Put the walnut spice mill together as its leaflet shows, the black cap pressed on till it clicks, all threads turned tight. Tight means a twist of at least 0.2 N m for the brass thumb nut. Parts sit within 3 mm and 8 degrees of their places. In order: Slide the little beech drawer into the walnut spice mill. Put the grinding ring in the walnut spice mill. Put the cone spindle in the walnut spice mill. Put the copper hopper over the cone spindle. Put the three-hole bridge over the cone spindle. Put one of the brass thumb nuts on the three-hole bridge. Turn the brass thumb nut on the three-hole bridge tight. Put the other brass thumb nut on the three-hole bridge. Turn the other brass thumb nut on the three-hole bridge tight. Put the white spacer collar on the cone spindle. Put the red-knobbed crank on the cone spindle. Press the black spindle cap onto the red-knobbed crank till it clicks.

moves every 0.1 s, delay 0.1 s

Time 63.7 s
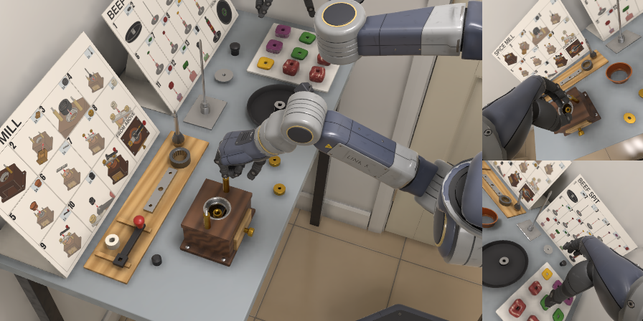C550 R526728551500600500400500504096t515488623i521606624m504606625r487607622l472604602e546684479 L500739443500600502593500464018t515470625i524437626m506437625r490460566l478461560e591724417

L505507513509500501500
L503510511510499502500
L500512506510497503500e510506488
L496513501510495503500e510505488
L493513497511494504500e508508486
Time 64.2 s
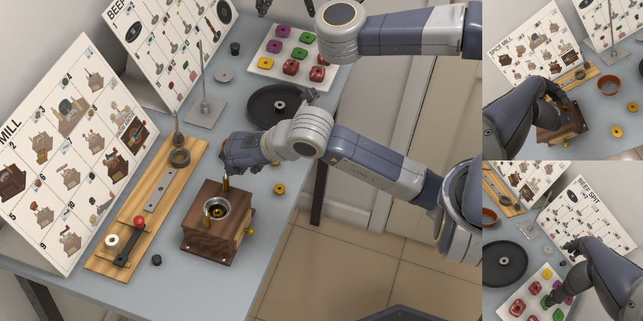C550 R526728551500600500400500504096t515488623i521606624m504606625r487607622l472604602e546684479 L502744449496598518594509466018t515470625i524437626m506437625r490460566l478461560e596727412

L491513493512493505500e508510484
L488511489513491506500
L484509482513489507500
L478509472514487508500m500496502
L470507459515484509500m500492504
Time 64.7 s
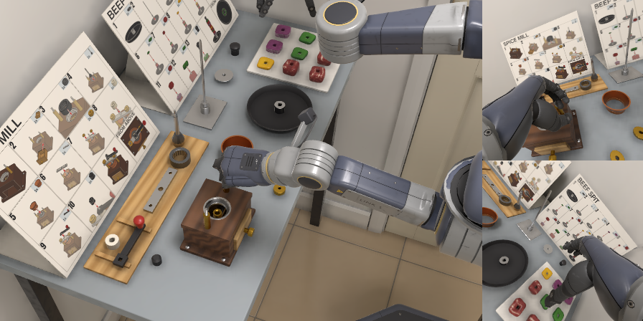C550 R527728551500600500400500504096t515488623i521606624m504606625r487607622l472604602e546684479 L497749450483590540595525483015t515470625i524437626m507443622r490460566l478461560e601732402

L462503446514482511500m499488506
L460503440508486513500m498485507e492518465
L486501481503503512500m499499500
L498508501493509510500m500502499
R506501505500500501500 L502506514490512510500e479513463
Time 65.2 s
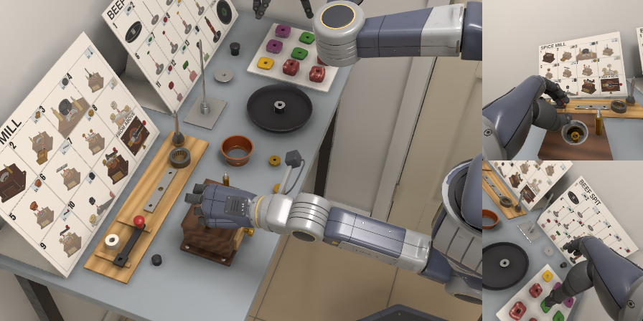C550 R524727549501600500400501504096t515488623i521606624m504606625r487607622l472604602e545684478 L482749433459574553589546505020t516470625i524437626m506433627r490460566l478461560e600741383

R504501505 L501503518490514511500m500502499e470513457
L499501523490516511500e465509460
L499503528488516510500r501500504l501500500
L494506519487513509500r500500503l501500500e458502467
L495502516487514507500r500500501e455498472
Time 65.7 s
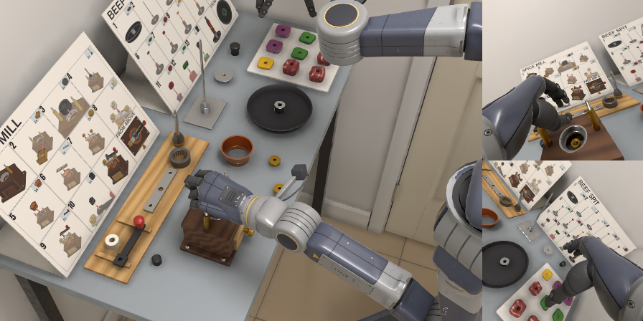C550 R526727550500600500400500504096t515488623i521606624m504606625r487607622l472604602e546684479 L481750440456575549574561473018t515470625i524437626m506437625r490460565l478461560e583746362

L496497514487513507500e451494477
L495494514487512508500e449489480
L493491516488512508500e448485485
L491488519488512509500
L487486520488510508500
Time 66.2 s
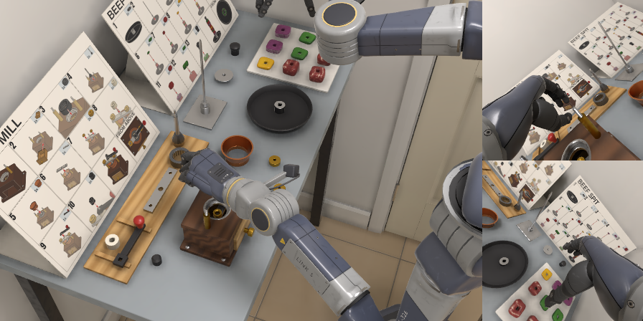C550 R526727550500600501400500504096t515488623i521606624m504606625r487607622l472604602e546684479 L477749450455580541555560442018t515470625i524437626m506437625r490460566l479461560e557742351

L478490514487504504500
L464496504486496499500
L456495499487490495500
L457487500489487493500
L464479505492487492500e467471535
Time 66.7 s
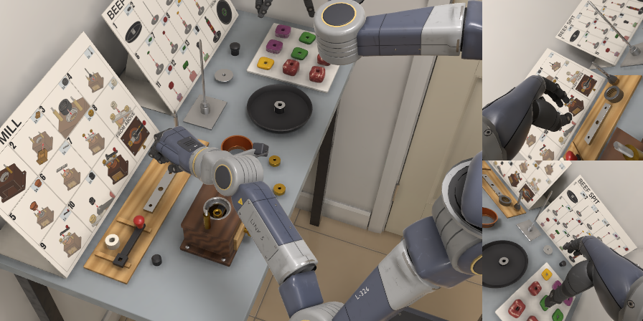C550 R526728551500600500400500504096t515488623i521606624m504606625r487607622l472604602e546684479 L460745455454587520552544427018t515470625i524437626m506437625r490460566l479461560e530728356

L474473511494488492500e474472538
L483469515496489492500e478470539
L491466518498490491500e483470539
L499465520499491491500e488470538
L506466522500493491500e493471537
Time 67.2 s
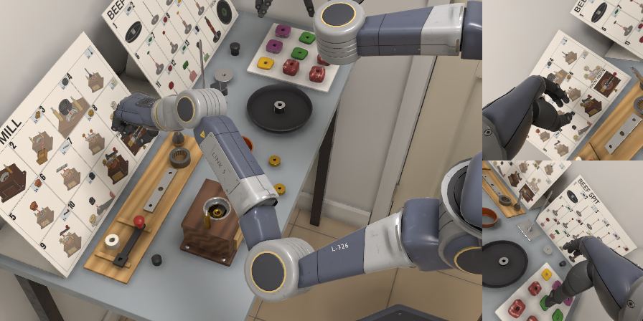C550 R526728551500600500400500504096t515488623i521606624m504606625r487607622l472604602e546684479 L447731461467595501573526437018t515470625i524437626m506437625r490460566l479461560e515712376

L512468522500494491500e496472535
L516471521501495490500e499475532
L518473520501497491500e502477529
L519476518501498491500e503478526
L519479516501498492500e504481522
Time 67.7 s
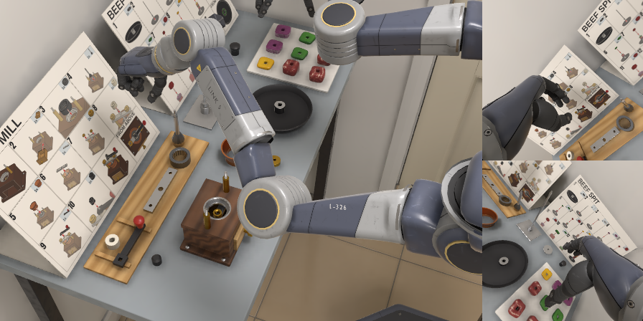C550 R526728551500600500400500504096t515488623i521606624m504606625r487607622l472604602e546684479 L454714474486599499583512445018t515470625i524437626m506437625r490460566l479461560e514697394

L519482513501499493500e504484519
L517485510500500494500
L513489507500500496500
L509492505500500497500
L506495502
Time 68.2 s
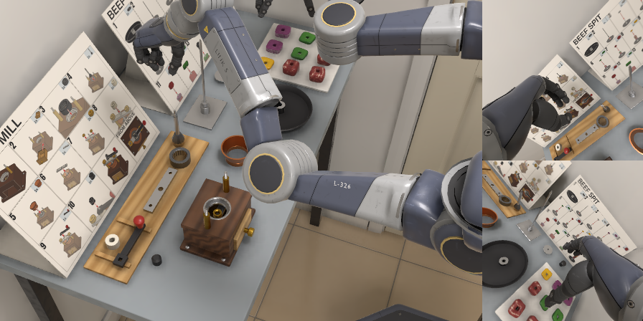C550 R526728551500600500400500504096t515488623i521606624m504606625r487607622l472604602e546684479 L463705481498600500585501447018t515470625i524437626m506437625r490460566l479461560e516689403

hold
hold
hold
hold
L501508498501499500500t500503500i500496500m500496500
L501518498t500512500i500488500m500488500
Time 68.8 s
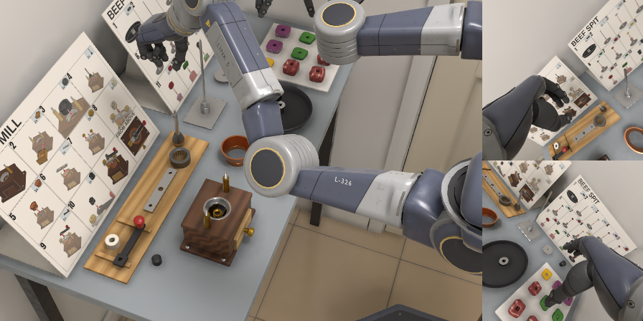C550 R526728551500600500400500504096t515488623i521606624m504606625r487607622l472604602e546684479 L465704482500600500585500447018t515470625i524437626m506437625r490460566l479461560e516688404

L500529498t500518500i500482500m500482500
L500537498
L501543498m500493500
L501545499
L501546499
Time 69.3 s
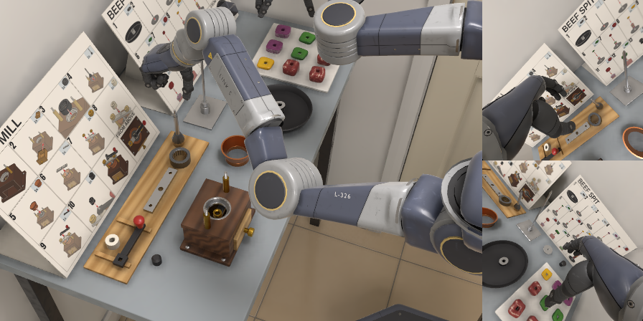C550 R526728551500600500400500504096t515488623i521606624m504606625r487607622l472604602e546684479 L465724482500600500585500448055t515488625i524418626m506418625r490460566l479461560e518698401

L501546499
L501546499
L501545499
L502541499
L502535498
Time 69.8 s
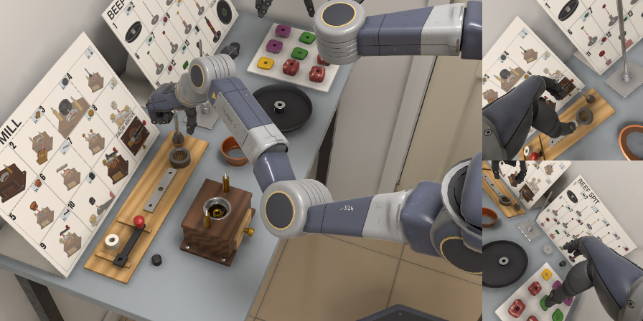C550 R526728551500600500400500504096t515488623i521606624m504606625r487607622l472604602e546684479 L465750483500600500585500448055t515488625i524418626m506418625r490460566l479461560e523709399

L501526498
L501518498
L501509499
hold
hold
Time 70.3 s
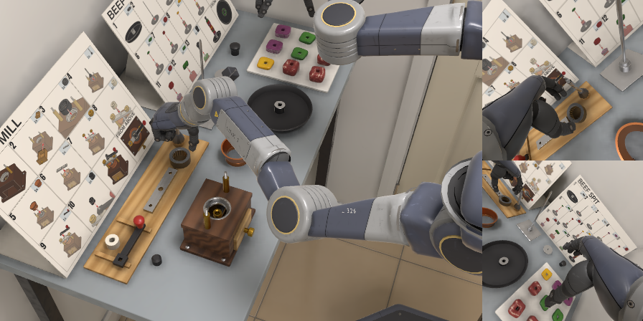C550 R526728551500600500400500504096t515488623i521606624m504606625r487607622l472604602e546684479 L465761483500600500585500448055t515488625i524418626m506418625r490460566l479461560e526713399

hold
hold
L501507498
L500516497
L500519497
L501518498
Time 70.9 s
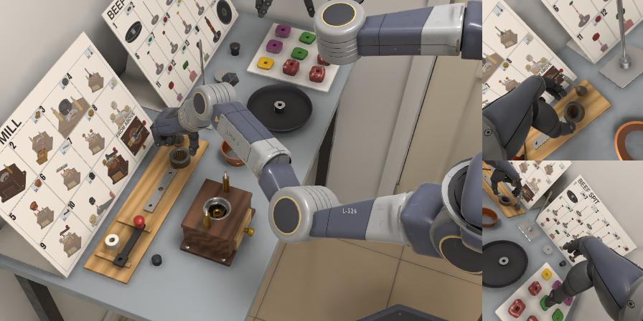C550 R526728551500600500400500504096t515488623i521606624m504606625r487607622l472604602e546684479 L465766482500600500585500448055t515488625i524418626m506418625r490460566l479461560e526713399

L501517498
L501515498
L501508499
hold
hold
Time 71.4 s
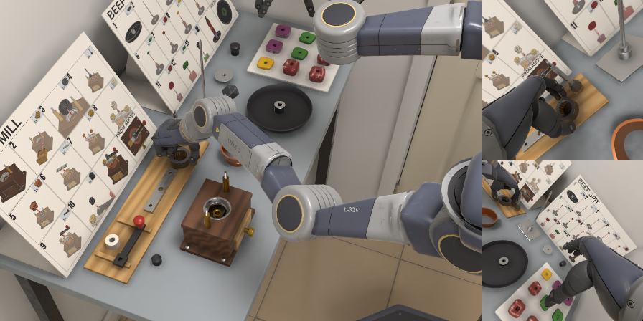C550 R526728551500600500400500504096t515488623i521606624m504606625r487607622l472604602e546684479 L465774482500600500585500448055t515488625i524418626m506418625r490460566l479461560e528714400

Lt500493500i500504500m500504500
Li500512500m500511500
Lt500494500
Lt500495500i499503500m500505500
Lt500494499i499502499m500500499r500500499
Lt501486497i499505498m500503498r500500497l500500498
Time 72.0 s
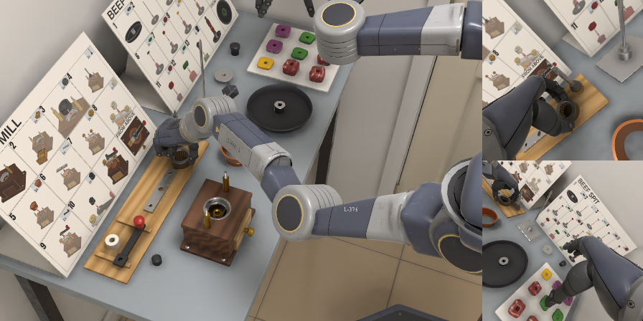C550 R526728551500600500400500504096t515488623i521606624m504606625r487607622l472604602e546684479 L465774482500600500585500448043t515484625i524426626m506426626r490460566l479461560e528714400

Lt501479495i499510498m500508497
Li499511498m500509497r500500497l501500497
Lt501480496i499512498m500510498r500500497
Lr500500497l501499497
Lr500500497
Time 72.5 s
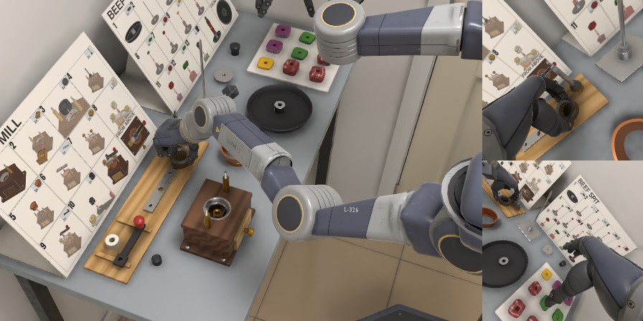C550 R526728551500600500400500504096t515488623i521606624m504606625r487607622l472604602e546684479 L465774482500600500585500448040t515481624i524426625m506426625r490460562l479461556e528714400

Lr500500497l500500498
Lr500499497l500500498
L502497498
L502489498l500499498
L501479498t502480496r499499499e494494497
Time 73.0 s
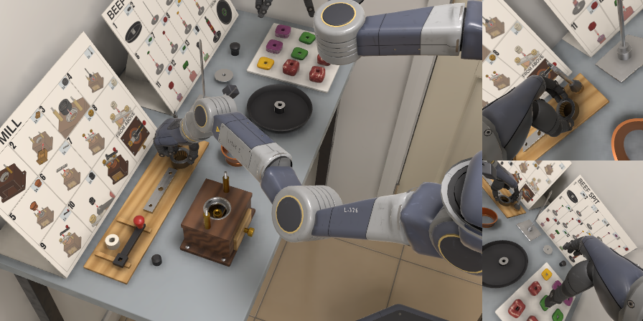C550 R526728551500600500400500504096t515488623i521606624m504606625r487607622l472604602e546684479 L465773482500600500585500448040t515481624i525426625m506426625r491460558l479460553e528714400

L500468498e491492496
L499460494
L498459482i498511498r500499499l500499499
L496462468500501499500
L497472457
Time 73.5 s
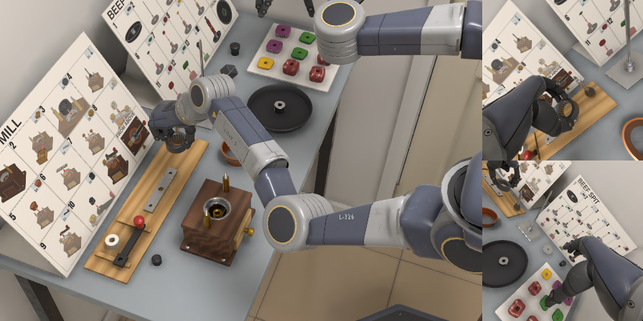C550 R526728551500600500400500504096t515488623i521606624m504606625r487607622l472604602e546684479 L464754477500600500585500448041t515481624i524426625m506426625r490458557l478458551e524714395

L501481450r500498499
L509486448
L517486450
L526486455
L533488460e517519473
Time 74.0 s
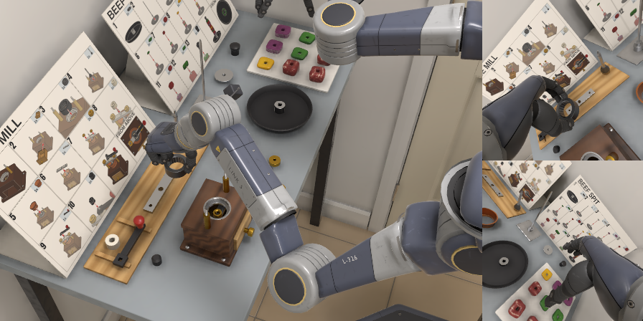C550 R526728550500600500400500504096t515488623i521606624m504606625r487607622l472604602e546684479 L468744451500600501585501447041t515481624i524426625m506426625r490457556l478458551e526724376

L539492466e520519477
L541499472e525519482
L531513482
L518524490
L508527496
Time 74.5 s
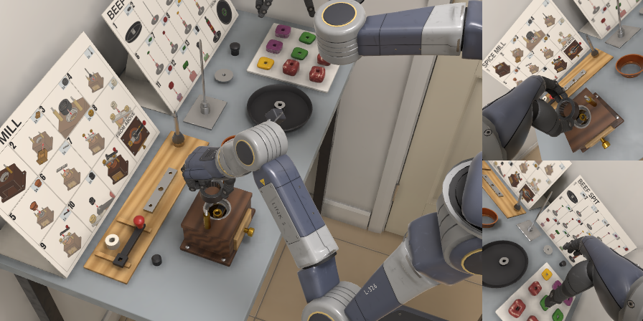C550 R526728550500600500400500504096t515488623i521606624m504606625r487607622l472604602e546684479 L486745436500600501585500447041t515481624i524426625m506426625r490457556l478458551e539735364

L503522499
L501512499
hold
hold
hold
L501500500
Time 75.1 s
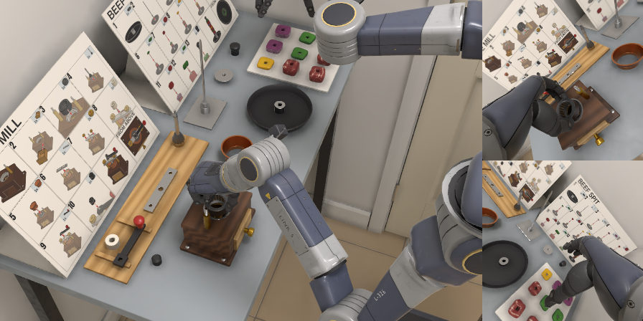C550 R526728551500600500400500504096t515488623i521606624m504606625r487607622l472604602e546684479 L487753436501600500585500447041t515481624i524426625m506426625r490457556l478458551e546739363

L502501501500500501500
L502503501
L501503500500500501500
L501504499
L501504499
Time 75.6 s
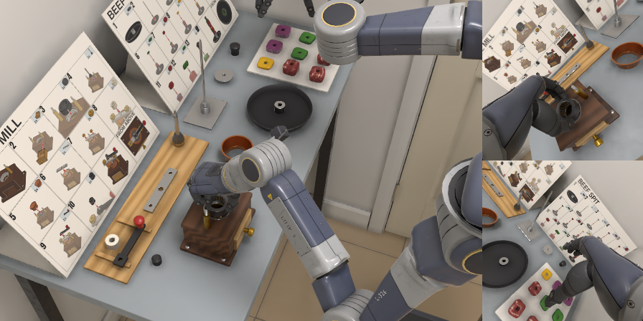C550 R526728551500600500400500504096t515488623i521606624m504606625r487607622l472604602e546684479 L487755436499600500585501447041t515481624i524426625m506426625r490457556l478458551e547739363

L501504499
L501503499
L501502499
hold
hold
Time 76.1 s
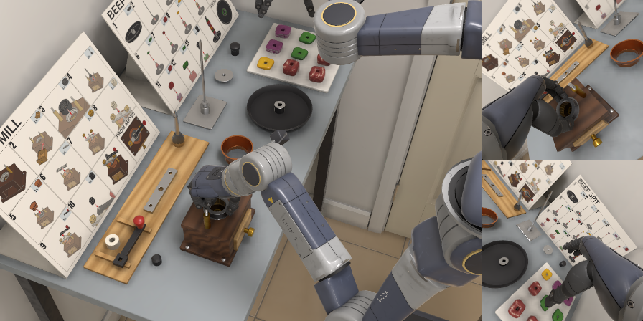C550 R526728551500600500400500504096t515488623i521606624m504606625r487607622l472604602e546684479 L487757436499600500585501447041t515481624i524426625m506426625r490457556l478458551e548740362

hold
Lt501490498i499506499m500505498
Lt501500500i500501500m500501500
Lt500501500i500498500m500498500
L501500499t500502500i500497500m500497500
Lt500503500i500496500m500496500
Lt500504500i500496500m500496500r500501502l500501501
Lt499503500r500504504l500500503
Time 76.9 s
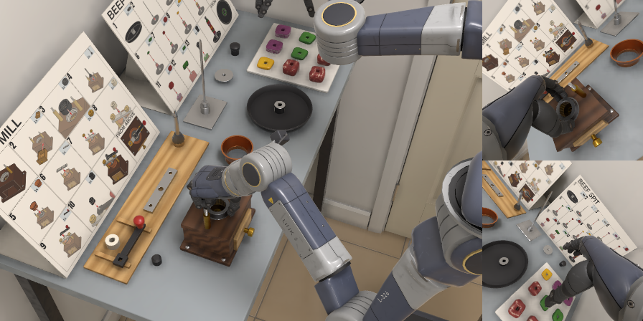C550 R526728551500600500400500504096t515488623i521606624m504606625r487607622l472604602e546684479 L487757436499600500585501447047t516485624i524423626m506423625r490457556l478458551e548740362

Lt499501500r500501505l500501504
Lr500501503l501503504
Lr500499504l501502505
hold
Li499500500r500500503
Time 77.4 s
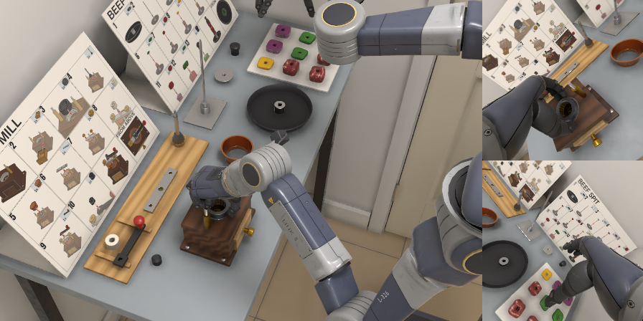C550 R526728551500600500400500504096t515488623i521606624m504606625r487607622l472604602e546684479 L487757436499600500585501447052t515487624i524420626m506420625r490459561l479461557e548740362

Lr500500502l500500502
Re502509502
Re506524504 Lr500501501
Re510533506 Lr500501501
Re513534508
